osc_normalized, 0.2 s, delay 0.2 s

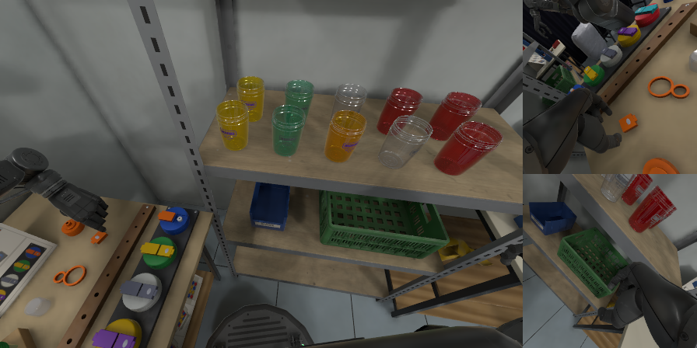R 137 -522 984, 0 -1 -100, 100 0 0, 24, tips 15 19 124, 15 74 126, 6 43 74, -10 40 66, -22 39 60. L 411 443 851, 0 -1 -100, 51 86 -1, 23, tips 15 -20 125, 15 -73 125, 6 -43 74, -10 -40 66, -21 -39 60. Base. Camera 73 -8 1428, 64 -7 -76, -11 -99 0

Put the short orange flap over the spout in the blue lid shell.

[0.000, 0.000, 0.000, 0.000, 0.000, 0.000, 0.49, 0.000, 0.000, 0.000, 0.000, 0.000, 0.000, 0.000, 0.000, 0.000, 0.000, 0.000, 0.000, 0.000, 0.000, 0.000, -0.026, 0.012, -0.085, 0.000, -0.001, -0.006, 0.50, 0.000, 0.000, 0.000, 0.000, 0.000, 0.000, 0.000, 0.000, 0.000, 0.000, 0.000, 0.000, 0.000, 0.000, 0.000, 0.000, 0.000, 0.000]
